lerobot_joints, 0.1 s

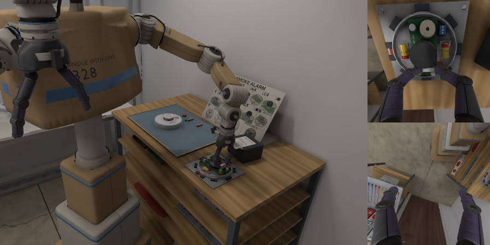R joints 150 41 -114 122 -84 46 73, 291 -289 464, 0 0 -100, 0 100 0, 126, tips 0 -74 146, 0 74 147. L joints 66 36 -94 70 -66 -12 13, 404 327 47, 0 0 -100, 33 94 0, 24, tips 0 20 145, 0 -20 146. Torso joints 680. Base. Camera 761 -565 707, -47 76 -45, 83 55 5
{"right_j1.pos": 150.4, "right_j2.pos": 41.3, "right_j3.pos": -114.2, "right_j4.pos": 121.7, "right_j5.pos": -83.9, "right_j6.pos": 46.3, "right_j7.pos": 73.3, "right_grip.pos": 100, "right_thumb_x.pos": 0.0, "right_thumb_y.pos": -74.4, "right_thumb_z.pos": 146.1, "right_index_x.pos": 0.0, "right_index_y.pos": 73.7, "right_index_z.pos": 146.7, "left_j1.pos": 66.1, "left_j2.pos": 35.8, "left_j3.pos": -94.4, "left_j4.pos": 70.4, "left_j5.pos": -65.6, "left_j6.pos": -12.2, "left_j7.pos": 13.1, "left_grip.pos": 19, "left_thumb_x.pos": 0.0, "left_thumb_y.pos": 20.3, "left_thumb_z.pos": 145.1, "left_index_x.pos": 0.0, "left_index_y.pos": -20.2, "left_index_z.pos": 145.6, "t1.pos": 679.9, "forward.pos": 0.0, "left.pos": 0.0, "turn_left.pos": 0.0}

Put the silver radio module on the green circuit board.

{"right_j1.pos": 150.4, "right_j2.pos": 41.3, "right_j3.pos": -114.2, "right_j4.pos": 121.7, "right_j5.pos": -83.9, "right_j6.pos": 46.3, "right_j7.pos": 73.3, "right_grip.pos": 100, "right_thumb_x.pos": 0.0, "right_thumb_y.pos": -74.4, "right_thumb_z.pos": 146.1, "right_index_x.pos": 0.0, "right_index_y.pos": 73.6, "right_index_z.pos": 146.8, "left_j1.pos": 65.9, "left_j2.pos": 35.4, "left_j3.pos": -94.7, "left_j4.pos": 69.6, "left_j5.pos": -65.4, "left_j6.pos": -12.0, "left_j7.pos": 12.4, "left_grip.pos": 7, "left_thumb_x.pos": 0.0, "left_thumb_y.pos": 4.7, "left_thumb_z.pos": 138.7, "left_index_x.pos": 0.0, "left_index_y.pos": 3.4, "left_index_z.pos": 135.9, "t1.pos": 679.9, "forward.pos": 0.0, "left.pos": 0.0, "turn_left.pos": 0.0}
